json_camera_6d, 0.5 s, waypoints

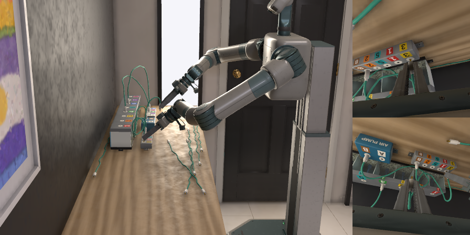R -80 -67 2466, -71 70 7, 19 28 -94, 12. L -159 100 2316, -72 58 37, -25 28 -93, 12. Base. Camera 827, 1 -96 -29
{"right": {"position": [-0.080, -0.067, 2.466], "rotation": [0.677, 0.657, 0.333, 0.186, 0.285, -0.940], "gripper": 0.012}, "left": {"position": [-0.159, 0.100, 2.316], "rotation": [0.646, 0.761, 0.057, -0.249, 0.281, -0.927], "gripper": 0.012}, "base": [0.000, 0.000, 0.000]}

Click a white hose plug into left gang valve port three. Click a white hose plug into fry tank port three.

{"right": {"position": [-0.080, -0.067, 2.466], "rotation": [0.676, 0.657, 0.333, 0.186, 0.285, -0.940], "gripper": 0.000}, "left": {"position": [-0.158, 0.116, 2.317], "rotation": [0.667, 0.744, 0.046, -0.242, 0.275, -0.930], "gripper": 0.000}, "base": [0.000, 0.000, 0.000]}
